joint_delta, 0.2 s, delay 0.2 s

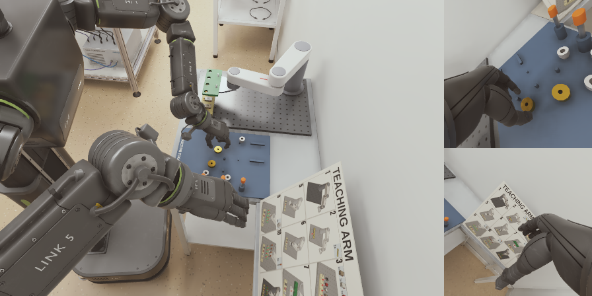R joints 146 79 -128 129 81 -73 51, 442 -299 355, 0 1 -100, 100 0 0, 81, tips 13 -10 103, 18 89 104, 3 90 105, -11 90 102, -24 88 86. L joints 75 29 -114 109 25 -66 98, 475 53 39, 1 0 -100, -99 11 -1, 23, tips 13 -15 105, 12 -64 106, 5 -37 62, -9 -34 56, -18 -33 50. Torso joints 767. Base. Camera 439 -487 807, 5 57 -82, 100 -5 2

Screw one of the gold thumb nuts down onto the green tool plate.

R501500501499501499499500t500500500 L485490488478483512513491t499494500i500507500m500500499r500501500l500500500 B500500500
